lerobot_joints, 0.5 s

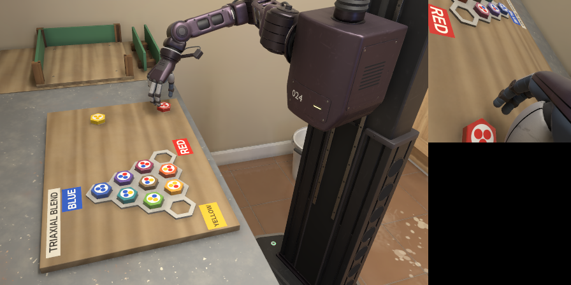R joints 99 124 -112 115 103 -48 -42, 255 -440 61, 0 1 -100, 91 41 0, 53, tips 12 6 104, 20 72 106, 6 72 106, -8 34 56, -18 33 50. Torso joints 620. Base. Camera 722 500 632, -47 -67 -57, -83 55 5
{"j1.pos": 98.8, "j2.pos": 124.0, "j3.pos": -112.4, "j4.pos": 115.3, "j5.pos": 103.4, "j6.pos": -48.4, "j7.pos": -42.2, "grip.pos": 66, "thumb_x.pos": 12.3, "thumb_y.pos": 6.4, "thumb_z.pos": 104.4, "index_x.pos": 20.0, "index_y.pos": 72.2, "index_z.pos": 105.6, "middle_x.pos": 5.6, "middle_y.pos": 72.3, "middle_z.pos": 105.6, "ring_x.pos": -7.9, "ring_y.pos": 34.0, "ring_z.pos": 55.5, "little_x.pos": -18.3, "little_y.pos": 32.9, "little_z.pos": 49.5, "t1.pos": 619.5, "forward.pos": 0.0, "left.pos": 0.0, "turn_left.pos": 0.0}

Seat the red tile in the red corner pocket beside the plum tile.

{"j1.pos": 98.9, "j2.pos": 123.9, "j3.pos": -113.4, "j4.pos": 114.4, "j5.pos": 103.6, "j6.pos": -48.0, "j7.pos": -43.5, "grip.pos": 66, "thumb_x.pos": 12.4, "thumb_y.pos": 6.5, "thumb_z.pos": 104.4, "index_x.pos": 20.0, "index_y.pos": 72.6, "index_z.pos": 105.6, "middle_x.pos": 5.5, "middle_y.pos": 72.7, "middle_z.pos": 105.6, "ring_x.pos": -7.9, "ring_y.pos": 34.0, "ring_z.pos": 55.6, "little_x.pos": -18.2, "little_y.pos": 32.9, "little_z.pos": 49.0, "t1.pos": 619.5, "forward.pos": -0.2, "left.pos": -0.1, "turn_left.pos": 0.0}
